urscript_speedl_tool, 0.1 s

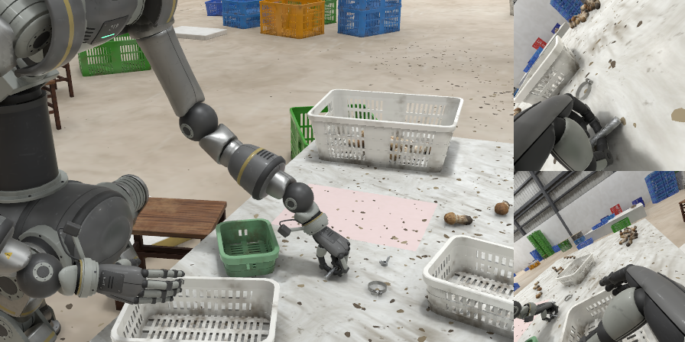R -195 579 958, 49 35 80, 85 2 -53, 81, tips 13 -10 103, 18 89 104, 3 90 105, -11 90 102, -24 88 86. L 158 790 1265, 5 100 7, -81 0 58, 0, tips 15 -29 90, 16 -46 91, 6 -36 56, -8 -34 50, -18 -34 45. Camera 791, -1 38 92, 100 3 0

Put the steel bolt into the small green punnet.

speedl(in_tool([0.000, 0.000, 0.000, 0.00, 0.00, 0.00]), a=5) # right
rq_move(0) # right
set_thumb([0.000, 0.000, 0.000]) # right
set_index([0.000, 0.000, 0.000]) # right
set_middle([0.000, 0.000, 0.000]) # right
set_ring([0.000, 0.000, 0.000]) # right
set_little([0.000, 0.000, 0.000]) # right
speedl(in_tool([-0.007, 0.001, -0.055, 0.00, 0.00, 0.00]), a=5) # left
rq_move(255) # left
set_thumb([0.000, 0.000, 0.000]) # left
set_index([0.000, 0.000, 0.000]) # left
set_middle([0.000, 0.000, 0.000]) # left
set_ring([0.000, 0.000, 0.000]) # left
set_little([0.000, 0.000, 0.000]) # left
